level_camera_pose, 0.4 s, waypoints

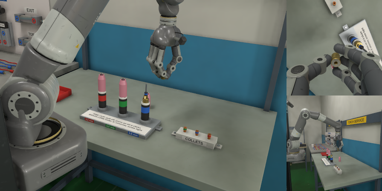R 93 361 1026, 0 100 0, -88 0 -47, 16, tips 0 -17 176, 30 7 176, 0 22 179, -30 7 175. Camera 570, 1 41 91, 100 -3 0
R523590506500600500412500453016t500500500i500500500m500500500r500500500

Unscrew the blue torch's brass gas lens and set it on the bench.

R534617515501600500402501479001t500508497i500501500m500483494r500501500
